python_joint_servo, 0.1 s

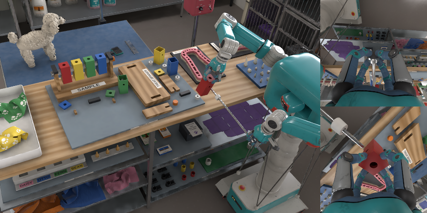R joints 103 76 -74 114 -81 98 -35, 439 -297 230, 22 -17 -96, 7 -98 19, 43, tips 0 -27 122, 27 0 122, 0 29 122, -29 0 121. L joints 109 53 -94 110 -67 57 120, 421 78 124, 3 -31 -95, 67 71 -21, 16, tips 0 14 121, 14 0 122, 0 -15 122, -14 0 122. Torso joints 398. Base. Camera 1311 730 1256, -36 -63 -69, -89 45 6
right.servo_j([1.805, 1.320, -1.285, 1.982, -1.407, 1.717, -0.616])
right.gripper.move(0.043)
right.move_thumb(0.000, -0.027, 0.122)
right.move_index(0.027, 0.000, 0.122)
right.move_middle(0.000, 0.029, 0.122)
right.move_ring(-0.029, 0.000, 0.121)
left.servo_j([1.900, 0.932, -1.649, 1.923, -1.162, 0.986, 2.096])
left.gripper.move(0.016)
left.move_thumb(0.000, 0.014, 0.121)
left.move_index(0.014, 0.000, 0.122)
left.move_middle(0.000, -0.015, 0.122)
left.move_ring(-0.014, 0.000, 0.122)
torso.move(0.398)
base.move(0.000, 0.000, 0.000)

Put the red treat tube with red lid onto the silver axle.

right.servo_j([1.806, 1.305, -1.284, 1.985, -1.408, 1.717, -0.599])
right.gripper.move(0.028)
right.move_thumb(0.000, 0.007, 0.100)
right.move_index(-0.017, 0.000, 0.089)
right.move_middle(0.000, -0.017, 0.088)
right.move_ring(0.015, 0.000, 0.090)
left.servo_j([1.897, 0.938, -1.646, 1.928, -1.162, 0.979, 2.093])
left.gripper.move(0.001)
left.move_thumb(0.000, -0.011, 0.104)
left.move_index(-0.023, -0.008, 0.091)
left.move_middle(-0.001, 0.023, 0.086)
left.move_ring(0.027, -0.005, 0.074)
